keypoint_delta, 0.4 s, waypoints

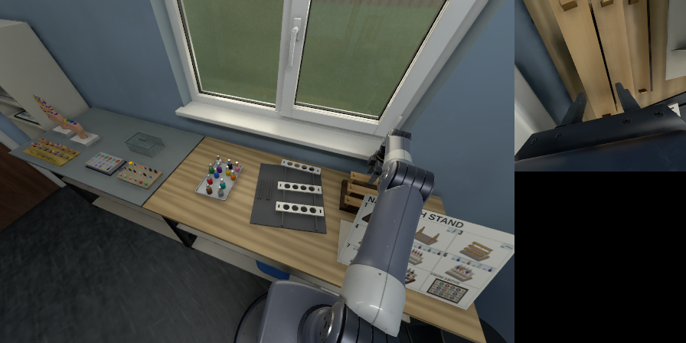R 535 677 564, -1 100 0, -34 0 -94, 57. Base. Camera 810, 0 75 66, 100 0 0

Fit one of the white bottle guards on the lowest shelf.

R437497459476501476523501523 B500500500
